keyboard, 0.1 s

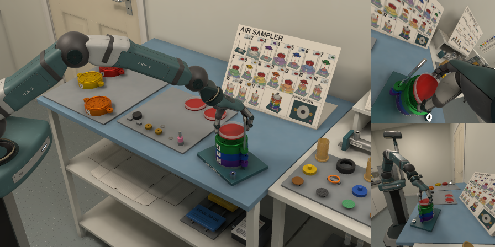R 96 942 1356, 0 100 0, 98 0 20, 81, tips 15 -2 125, 21 94 126, 4 95 125. Base. Camera 1085, -3 56 83, 100 6 0

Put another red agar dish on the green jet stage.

> w1 x14
